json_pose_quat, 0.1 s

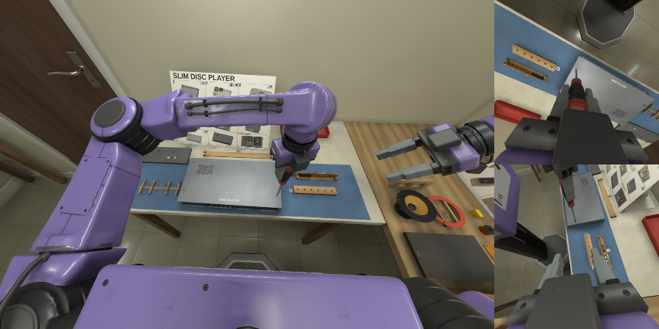R 361 -332 258, 2 70 -71, 100 -3 0, 55. L 365 -93 205, 1 0 -100, -28 96 -1, 30. Base. Head 2 55. Camera 121 3 590, 57 2 -82, 4 -100 0
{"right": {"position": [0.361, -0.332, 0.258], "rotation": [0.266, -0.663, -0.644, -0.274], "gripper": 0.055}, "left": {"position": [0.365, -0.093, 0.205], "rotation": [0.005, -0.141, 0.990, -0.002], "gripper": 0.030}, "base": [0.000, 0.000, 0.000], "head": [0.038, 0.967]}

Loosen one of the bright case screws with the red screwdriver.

{"right": {"position": [0.362, -0.332, 0.258]}, "left": {"position": [0.365, -0.096, 0.204], "rotation": [0.001, -0.494, 0.869, 0.000], "gripper": 0.000}}
